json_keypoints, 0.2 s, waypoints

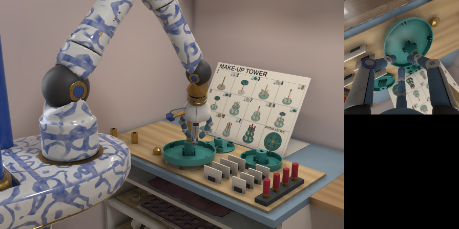R 506 45 119, 22 31 -93, 63 68 38, 28, tips 0 -22 146, 19 11 146, -19 11 146. Camera -367 -973 626, 58 76 -31, 79 -61 0
{"arm": {"points": [479.6, 7.9, 230.0, 491.0, 28.4, 109.9, 521.1, 61.1, 127.9], "thumb": [0.0, -21.8, 146.1], "index": [19.3, 11.4, 146.1], "middle": [-18.9, 10.7, 146.3]}}

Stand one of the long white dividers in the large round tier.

{"arm": {"points": [478.8, -9.1, 241.3, 484.2, 5.8, 120.3, 517.7, 32.8, 133.4], "thumb": [0.0, -20.5, 146.4], "index": [17.2, 10.0, 145.8], "middle": [-15.9, 9.4, 146.1]}}
